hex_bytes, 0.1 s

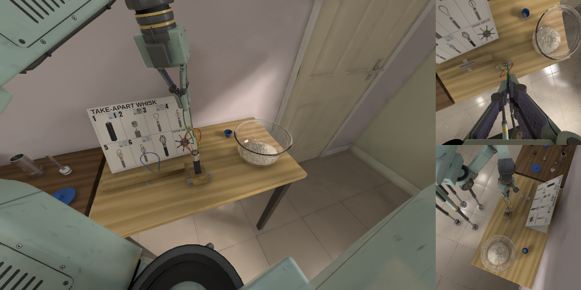R -90 173 348, 11 99 9, 99 -10 -5, 2. Base. Camera 543, 0 69 73, 100 0 0

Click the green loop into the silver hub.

81181188E8297C4801FFF800800800
